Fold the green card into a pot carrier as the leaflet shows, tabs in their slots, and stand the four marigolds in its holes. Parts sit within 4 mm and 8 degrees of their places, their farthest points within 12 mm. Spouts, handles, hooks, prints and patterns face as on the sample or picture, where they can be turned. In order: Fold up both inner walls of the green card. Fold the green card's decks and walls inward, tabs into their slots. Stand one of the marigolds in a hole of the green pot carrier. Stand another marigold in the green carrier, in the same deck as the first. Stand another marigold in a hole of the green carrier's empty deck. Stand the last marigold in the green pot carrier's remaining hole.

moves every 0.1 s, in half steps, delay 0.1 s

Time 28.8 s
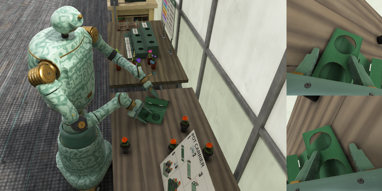C540 R511773527575566497452552429063e414741482 L526774578562566459498448414063e442733653

hold
L500500500500500500500
R500500500
hold
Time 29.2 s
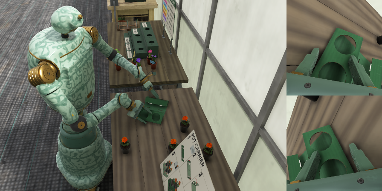C540 R511773527575566498452552429063e414741481 L526774578562566458498448414063e442733653

hold
R500504511507504496500 L496504499492496500500
R500508520514508491500 L493506499484492502500
R500508520514508494500 L491506497486492503500
R500508517511506500500 L493506493492494506500
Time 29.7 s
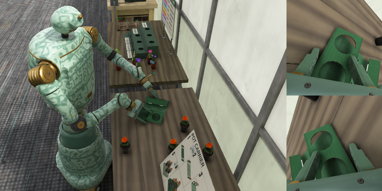C540 R511773528578563498451558435063e412742483 L525774578564563456501442419063e439734653

L494508492494498506500
R500510514
hold
hold
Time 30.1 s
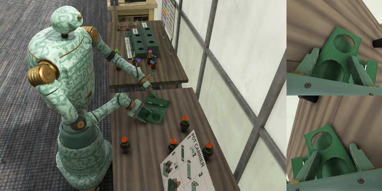C540 R511773528577563497450558436063e412742484 L525774578564563456503441419063e439735653

R500502506499494501500 L500500500503504500500
R501496499492490500497 L504492507510508496497
R503488489486490500500 L510482515515510490500
R500482483482490499500 L512476517517510488500
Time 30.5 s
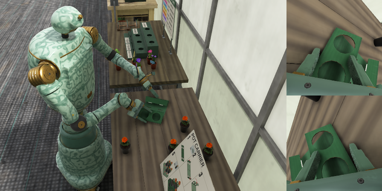C540 R511772528577563497453553430060e413742483 L526773580565563458497447416060e440733655

R497478475476486502500 L513474521521512487500
R495474468472484503500 L516474529524514484500
R495476465469484503500 L518476534527514484500
R495480462469486503500 L516480535528516485500e512474522
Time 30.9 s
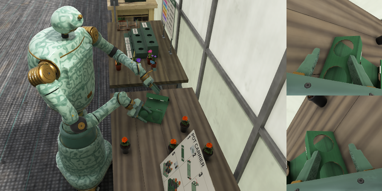C540 R510768522577563492461537416060e415739477 L529768585568563462484462409060e444728660

R494484461469484503500 L518484536528516485500
R489492462470484505500 L515494537528516485500
R469518478470484508500 L489518537528516488500
R449542495470482508500 L461544535528518488500
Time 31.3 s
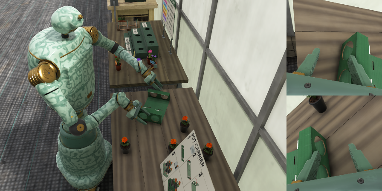C540 R506766514577563486471514405060e415737470 L530767594571563467468486406060e445722664

R444560512470480508500 L447560524530520490500
R459562519473482508500 L453564508528518491500
R479534516483488506500 L475534500517510494500
hold
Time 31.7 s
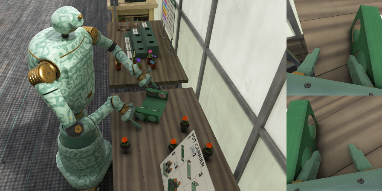C540 R499777517575564484481498402060e411739470 L522778596571564470458503409060e439723666

hold
hold
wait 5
R490506504 L492506500500502500500
R483510512 L483512500
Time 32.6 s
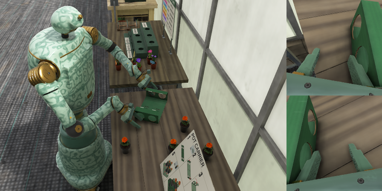C540 R498777518575565484481498402060e411739470 L522778596570564469458502409060e439723666

R488510516 L484512496
R499502516 L491502489
R503496511500502500500 L497494489
R503488511 L497488492
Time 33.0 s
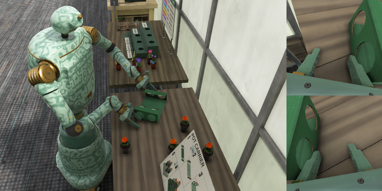C540 R497778520575565483480497402059e410740472 L520779595570564469458503409059e438724666

R502482513 L496484490499498501500
R502480516504502499500 L494480489496496501500
R502482518507506498500 L493480485493494502500
R502484524511508497500 L488486480489492503500
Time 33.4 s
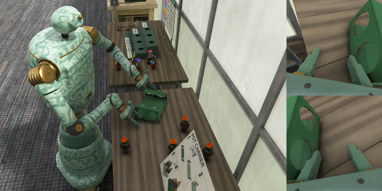C540 R497775521574564481477498403058e411741475 L520775594571564472461503408058e438724666

R503486528514506494500 L485490475485492505500
R502490530517506494500 L485494472483494506500
R503502528518508495500 L485504475482494507500
R503508528520506497500 L487512476480494509500
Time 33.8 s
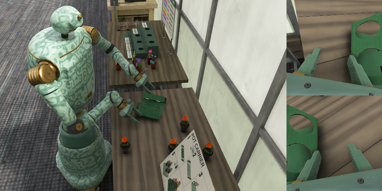C540 R498772524575563482470508405058e410742478 L518773591572563470467492406058e436726665

R502512521513502498500 L491516483487496507500
R502506510506500500500
hold
hold
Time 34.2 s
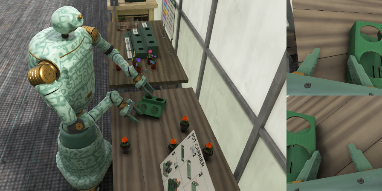C540 R498774526576563484469514406059e410743479 L517775589571563468470486406059e435728664

hold
R502500510500500500500 L500504497
R503498517 L500510497500504500500
R503500520501500501500 L500512497e497504497
R503502517 L500510500e497504497
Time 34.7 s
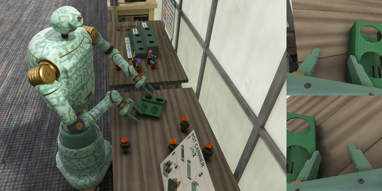C540 R498773529576563483468514406059e410743482 L517776589570563467468486406059e435728663

R496506499 L502508510e500498503
R490508482 L505510521e502490510
R487510471 L509508531e502482516
R488506466 L512504534e505478518
